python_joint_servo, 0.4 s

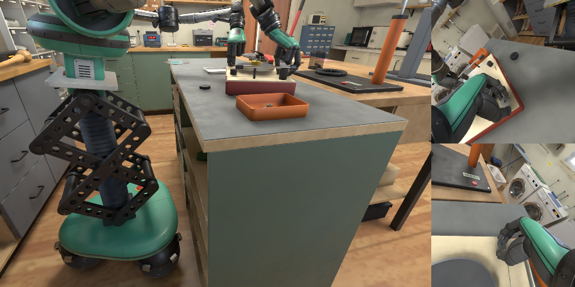R joints 113 42 -110 86 65 -87 103, 620 -280 931, 0 0 -100, 55 -84 0, 20, tips 12 28 124, 24 64 126, 6 63 125, -10 43 56, -22 42 51. L joints 91 12 -75 56 112 -88 -76, 540 -29 934, 0 0 -100, 50 87 0, 21, tips 15 -26 125, 23 -63 125, 6 -61 125, -10 -43 56, -22 -42 51. Torso joints 216. Base. Camera 72 -900 1057, 37 80 -47, 91 -41 1
right.servo_j([1.967, 0.725, -1.917, 1.496, 1.128, -1.520, 1.791])
right.gripper.move(0.020)
right.move_thumb(0.012, 0.028, 0.124)
right.move_index(0.024, 0.064, 0.126)
right.move_middle(0.006, 0.063, 0.125)
right.move_ring(-0.010, 0.043, 0.056)
right.move_little(-0.022, 0.042, 0.051)
left.servo_j([1.586, 0.206, -1.301, 0.979, 1.949, -1.539, -1.323])
left.gripper.move(0.021)
left.move_thumb(0.015, -0.026, 0.125)
left.move_index(0.023, -0.063, 0.125)
left.move_middle(0.006, -0.061, 0.125)
left.move_ring(-0.010, -0.043, 0.056)
left.move_little(-0.022, -0.042, 0.051)
torso.move(0.216)
base.move(0.000, 0.000, 0.000)

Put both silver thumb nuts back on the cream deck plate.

right.servo_j([1.993, 0.921, -1.920, 1.649, 1.111, -1.173, 1.271])
right.gripper.move(0.033)
right.move_thumb(0.014, 0.021, 0.124)
right.move_index(0.024, 0.071, 0.126)
right.move_middle(0.006, 0.072, 0.126)
right.move_ring(-0.010, 0.041, 0.058)
right.move_little(-0.022, 0.041, 0.053)
left.servo_j([1.607, 0.438, -1.376, 1.386, 1.796, -1.163, -0.632])
left.gripper.move(0.033)
left.move_thumb(0.015, -0.021, 0.124)
left.move_index(0.023, -0.071, 0.125)
left.move_middle(0.006, -0.071, 0.125)
left.move_ring(-0.010, -0.041, 0.059)
left.move_little(-0.022, -0.041, 0.053)
torso.move(0.215)
